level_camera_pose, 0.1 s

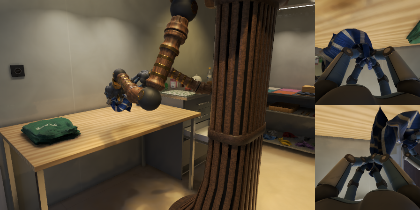R -180 235 1661, -75 52 41, -66 -61 -44, 0, tips 0 -8 175, 11 -1 176, 0 11 176, -11 -1 176. L -318 318 1535, -31 69 65, -42 51 -75, 8, tips 0 14 174, 13 0 172, 0 -14 172, -9 4 171. Base. Camera 1319, 0 22 98, 100 0 0
R455559665425552541434439456000t500500500i500500500m500500500r500500500 L421580634469569565458551425008t500500500i500500500m500500500r500500500 B500500500

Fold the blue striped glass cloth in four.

Rt500523482i463501469m500462468r538501468 L420580634469571563459550424000t500483489i475500482m500525483r521496485
